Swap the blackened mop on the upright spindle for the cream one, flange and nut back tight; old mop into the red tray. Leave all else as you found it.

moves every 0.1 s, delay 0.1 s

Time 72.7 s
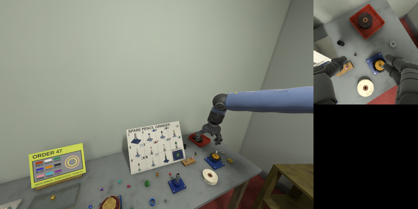C520 R594633414507594533598500481106t500435677i515563678m485563678e657518309

R490510448e517502481
R491514451499499500500e516506484
R493523456e514512489
R493530462499499500500e512517494
R494532471e510521498
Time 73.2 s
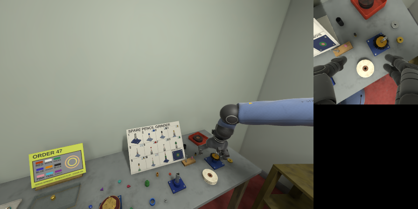C520 R590640388506594533598500482106t500435677i515563678m485563678e666519300

R495531477499499500500e508521500
R496524484e505516501
R497513490
R498505495
hold
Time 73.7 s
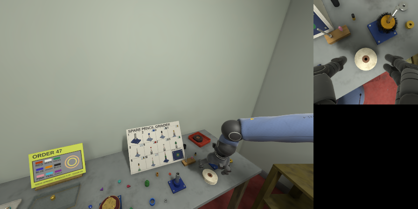C520 R588654377506594533599500483106t500435677i515563678m485563678e668527300

hold
hold
R499502500t500505500i500499500m500499500
R500507501t500510500i500495500m500495500
R500515501t500505500i500499500m500498500
R500520501t500508500i500495500m500494500
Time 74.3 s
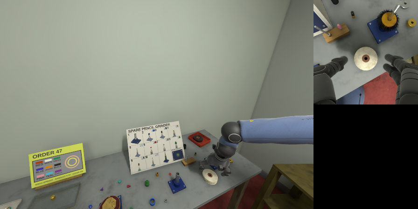C520 R589656377506594532599500483100t500440677i515562678m485562678e669528301

R500523501t500513499i500490500m500490500
R499521501i500489500m500490500e502516504
R499517500t500491500i500503500m500503500e501512503
R499511500
R500510499t500483501m500508500
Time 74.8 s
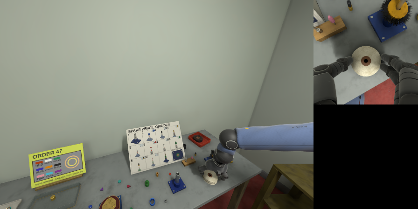C520 R589667378505594532599500484078t500452675i515552678m485553678e668535304

R501508499t500491501m500503500
R499501500t500498500
Rt500502500m500502500
hold
hold
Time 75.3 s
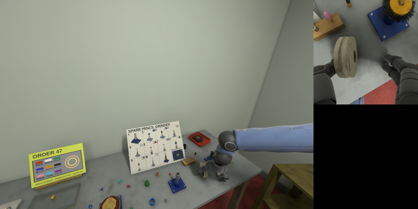C520 R589670378506595532599499483101t500436677i515560678m485559678e668537305

R495498500498499501500t500501500m500502501
R492497502496499501500t500504500i500498500m500499501
R491494505493498502500t500506500i500496500m500494500
R492490506491498502500t500511500i500492500m500489500
R494489506489497502500t500516499i500488499m500485499
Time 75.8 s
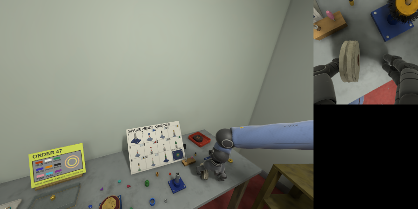C520 R586669378505596526599499485095t500441677i515558678m485559678e665536308

R495489507487497502500t500499500i500498500m500498500
R496489507488497502500t500498500i500499500m500501500
R496490506489497501500t500498500i500499500m500501500
R497492504492498501500
R496494503495499501500t500504500i500496500m500496500
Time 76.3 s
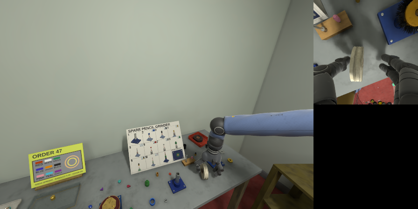C520 R584664381501600505600500490082t500447676i515551678m485551678e659532314

R496497501497499500500i500498500m500498500
R496499500t500508500i500494500m500494500e495499505
R496499500t500504497i500497498m500497498e497499503
R496498500t500507500i500494500m500494500e498500502
R496499500t500501495i500498495m500498495
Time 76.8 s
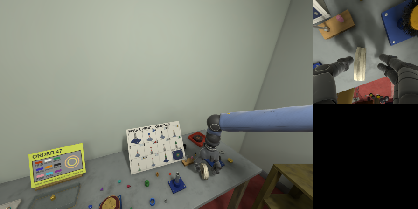C520 R583663382500600500600500492068t500455676i515545677m485545677e656531316

R496499499t500503493i500496493m500497493
R496499499i500498493m500498493
Rt500503493i500497493m500497493
R497498500t500503494i500496492m500496492
R497498500i500496493m500496493
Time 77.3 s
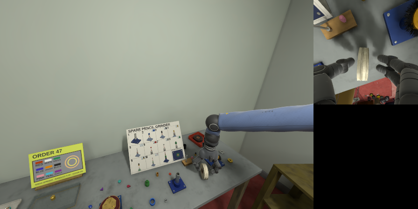C520 R581663382500600500600500492058t500459668i515540669m485540669e655531317

Rt500501497i500496494m500496494
R497499499t500501497i500496496m500496496
Rt500502497
Rt500503497
Rt500503499
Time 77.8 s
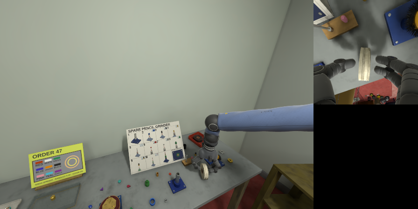C520 R581663382500600500600500492048t500463661i515533660m485533660e654531317

Rt500502501i500497499m500497499
Rt500501499i500500501m500500501
R501499497t500502499i500498500m500498500
R503499495t500501499i500501501m500501501
R506499495i500501500m500501500
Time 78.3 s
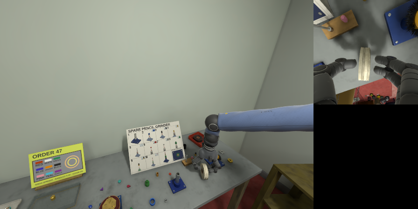C520 R581663382500600500600500492043t500466659i515532660m485532660e655531317

R508499496
R510499497
R510499498
R510499498
R509499498t500497501i500503502m500503502
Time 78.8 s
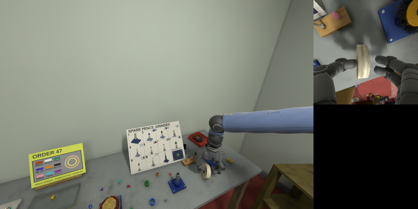C520 R586664380500600500600500492044t500466659i515533660m485533660e658531314

R506500499t500496502
R503501499t500497501i500503502m500503502
R501501499t500496505i500504504m500504504
R500500499i500504506m500504506
R500500499t500496507i500505507m500505507
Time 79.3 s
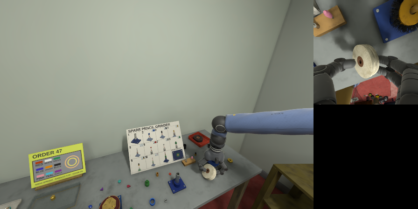C520 R589664380500600500600500492051t500463661i515536663m485536663e660532312

hold
hold
hold
hold
Rt500497503i500502504m500502504
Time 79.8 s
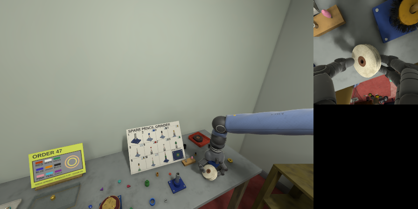C520 R590665380500600500600500492061t500459668i515541670m485542670e660532312

Rt500498504
R499499499i500502503
Rt500500501
Rt500496504i500503504m500503504
R499500500t500496504m500503504
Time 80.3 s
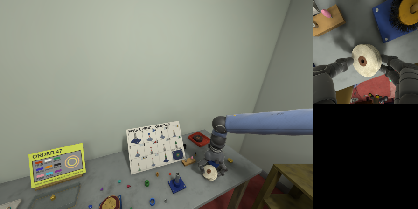C520 R590665380500600500600500492066t500456672i515544674m485544674e660532312

R499501500t500496503
R499502499t500497501i500502501m500503501
R499502499t500496501i500503501
R500503499t500495501i500504501m500505501
R501503499t500497500i500503500m500503500
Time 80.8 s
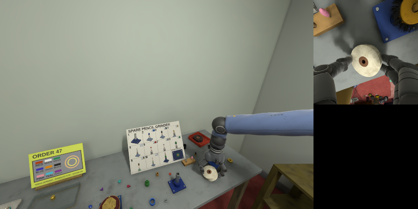C520 R590666380500600500600500492076t500450676i515549678m485548678e660533312

R501504499t500495500i500505500m500505500
R501504499m500504500
R502504499t500493500i500506500m500506500
R503504499m500504500
R504504499t500494500i500505500m500505500
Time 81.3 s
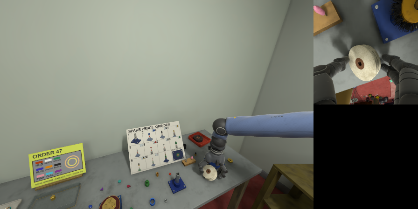C520 R591669380500600500600500492090t500442676i515555678m485555678e661534312

R504503499t500495500i500504500m500504500
R505501499t500493500i500505500m500505500
R505499499t500497500m500504500
R503498499t500500501
Rt500502500
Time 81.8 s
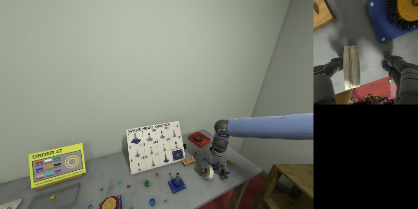C520 R594670380500600500600500492105t500434676i515561678m485561678e662535311

hold
hold
hold
R485499502500499500500e492500509
R471499504500497500500e484499517
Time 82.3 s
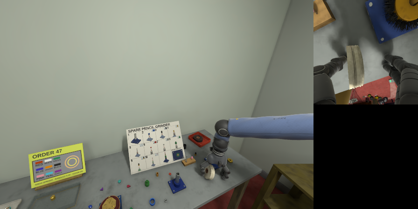C520 R594670380500600500600500492104t500435677i515562678m485562678e662535311

R472499504
R482499502500498500500
R492499500
hold
hold
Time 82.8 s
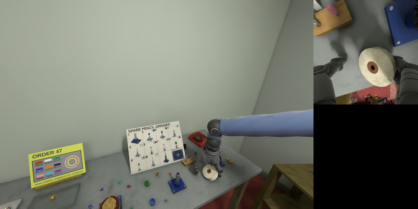C520 R584671381500600500600500496104t500435676i515562678m485562678e657535317

hold
R501498500
R503499499
R506499499
R508499499
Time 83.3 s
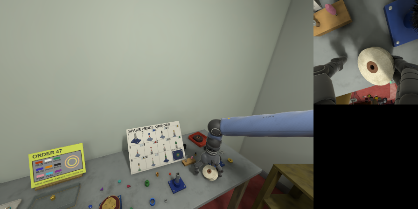C520 R585671381500600500600500495104t500435676i515562678m485562678e657535316

R508499500
R508499500
R507499500
R507499499i500501500
R506498499
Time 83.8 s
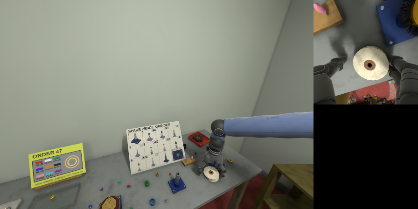C520 R590671381500600500600500496104t500435676i515562678m485562678e659535314

R505498499
R504498499501500499500
R504499499503501499500
R503498498508502499500
R502498496513502499500
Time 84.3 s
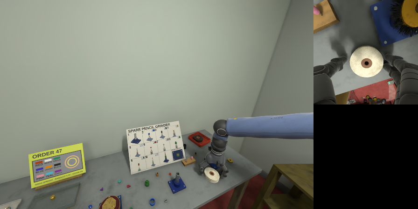C520 R593671381500600502600500495105t500435676i515563678m485562678e662535311

R501498496516502499500
R500498496517502498500e518506480
R499499497514502499500e514506484
R498499498510502500500
R499499499506501500500
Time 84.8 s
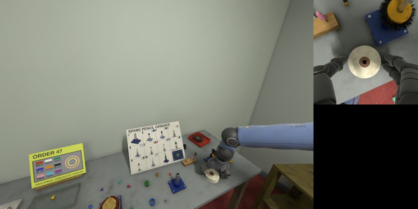C520 R594670381503596529600499491105t500435676i515563678m485563678e671537302

R499500499
hold
hold
R497500499t500501500m500499500
R496500499t500507500i500496500m500495500
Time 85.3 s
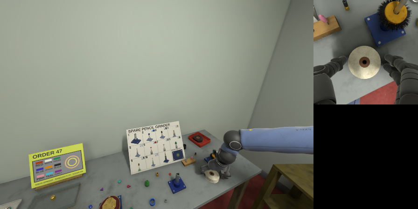C520 R594670381504594533600499490105t500435676i515563678m485563678e671537301

Rt500514500i500490500m500489500
Rt500521499i500484500m500482500
R498500499t500519499i500485500m500482500
Rt500491500i500505500m500501501
Rt500487500m500505500
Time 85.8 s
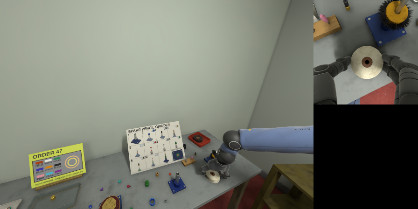C520 R593670381504594533600499490080t500451676i515553678m485554678e671537302

Rt500486500i500508500m500506501
Rt500499500i500501500m500501501
Rt500506500i500496499m500495500
Ri500496500
Rt500505500i500495500
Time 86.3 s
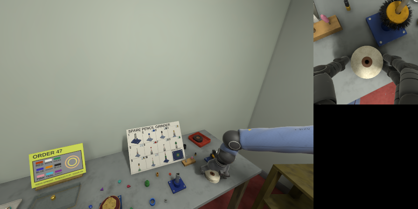C520 R593670381504594533599499490090t500443677i515556678m485555678e671537302

Rt500504500i500495500m500495500
Rt500504500i500495500m500495500
Rt500504500i500495500
Rt500499500i500499500m500494500
Rt500499500
hold
Rm500495501
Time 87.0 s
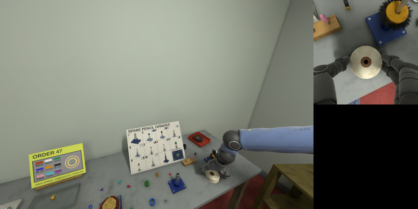C520 R593670381504594533600499490083t500446677i515552678m485552678e671537302

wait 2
Rm500495500
hold
Rm500499500
Rt500508500i500494500m500494500
Rt500516498i500488499m500488499
Rt500522497i500484498m500483498
R499499499t500519497i500484498m500482498
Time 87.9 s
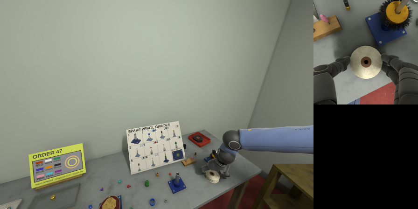C520 R593670381504594533600499490080t500449677i515551678m485552678e671537302

R499497499t500521497i500481498m500480498
R499489499i500482498m500481498
R499479499
R499467500
R499457502500501500500e500476490
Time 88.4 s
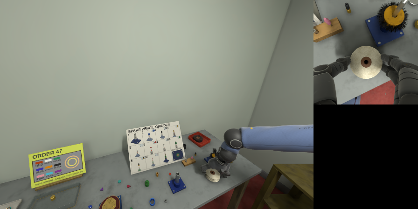C520 R593666380503594533600500490078t500450676i515550678m485550678e671535300

R502452506500503500500e498472490
R505452511499504500500e498473490
R512458519499504500500
R517466528500504500500
R521477534500505499500
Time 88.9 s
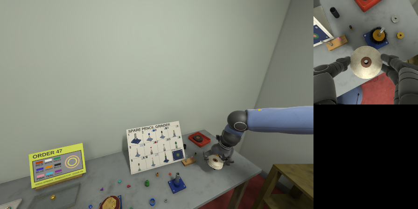C520 R598641387505595532599500484078t500450676i515550678m485550678e671520294

R524487537500506499500e493498509
R522497535500505500500e494503510
R519502529501504500500
R513504520501503499500
R507503511
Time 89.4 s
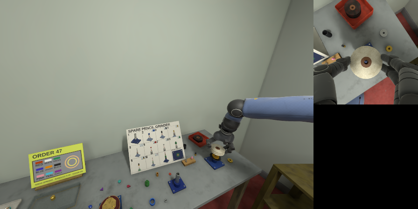C520 R608637404507595531597501476078t500450676i515550678m485550678e668520298

R502501504
hold
hold
hold
R498500501
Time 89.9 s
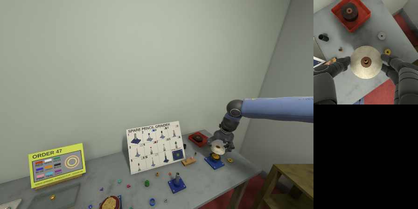C520 R610638407508595532597500475078t500450676i515550678m485550678e667521299

R498502501
R498505501
R499506501
R499505500
R499503499
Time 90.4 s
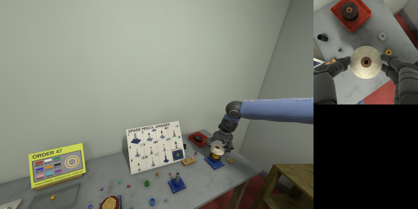C520 R610641408508595532597500475078t500450676i515550678m485550678e667523301

hold
R499501500
hold
hold
R498501500
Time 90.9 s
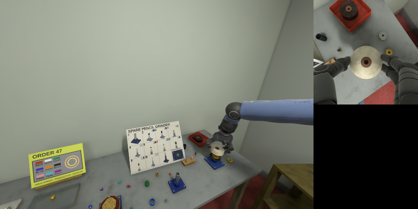C520 R610642408508595531597500475078t500450676i515550678m485550678e667523301

R498504500
R499509500
R499513500
R499517500
R498517500
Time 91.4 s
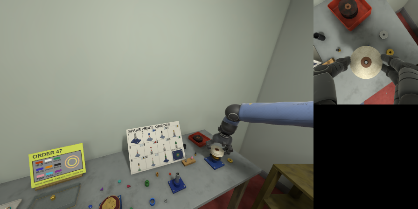C520 R610646408508595531597500475078t500450676i515550678m485550678e667526302

R498514500e500508504
R499510500
R499507500
hold
R499500500
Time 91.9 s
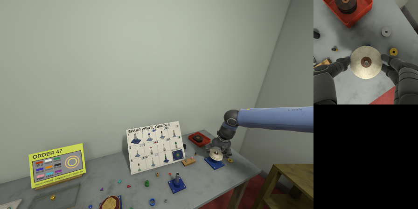C520 R610654408508595531597500475078t500450676i515550678m485550678e667529304

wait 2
Rt500511499i500491500m500491500
Rt500499500i500499500m500499500
Rt500498500i500501500m500501500
Rt500498500i500503500m500503500
Rt500497500i500504500m500504500
Rt500493500i500507500m500507500
Ri500505500
Rt500496500m500503500
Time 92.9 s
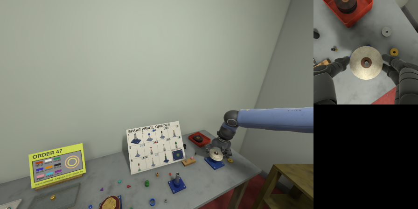C520 R610654408508595532597500475088t500444676i515555678m485555678e667530304

Rt500499500
hold
R498497499
R499495499
R499489499
R499481499
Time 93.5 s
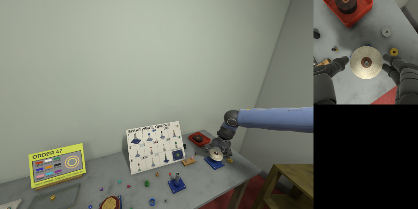C520 R610653408508594532597500475095t500441676i515557678m485558678e667529303

R501474502499501500500t500509500i500492500m500491500
R505470505498503501500t500512499i500488499m500487499
R513472513496505502500t500511498i500488497m500487497
R524478521493507502500t500511491i500488489m500488489
R532488529491509502500t500511486i500487483m500487484e481497521
